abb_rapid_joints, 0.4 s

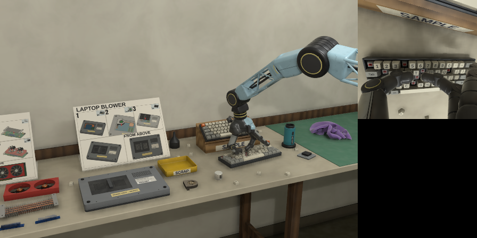R joints 22 73 -18 53 11 56 99, 801 -478 37, -9 -11 -99, -69 -71 14, 16, tips 0 -20 157, 30 123 158, 0 19 160, -30 119 162. Torso joints 593. Base. Camera 534 1180 744, 32 -90 -31, -94 -33 -2
MoveAbsJ [22.3,73.5,-18.5,53.4,11.5,56.4,99.2], vmax, fine, tool0;
g_MoveTo 16.0;
Set_thumb [0.0,-20.5,156.7];
Set_index [30.3,123.5,158.1];
Set_middle [0.0,18.9,159.9];
Set_ring [-30.3,119.4,161.6];
Set_torso [592.9];
Set_base [0.0,0.0,0.0];

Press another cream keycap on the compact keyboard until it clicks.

MoveAbsJ [22.3,74.2,-18.5,52.9,11.5,56.2,99.4], vmax, fine, tool0;
g_MoveTo 17.4;
Set_thumb [0.0,-21.4,158.0];
Set_index [30.3,126.0,155.8];
Set_middle [0.0,18.5,159.7];
Set_ring [-30.3,124.7,157.4];
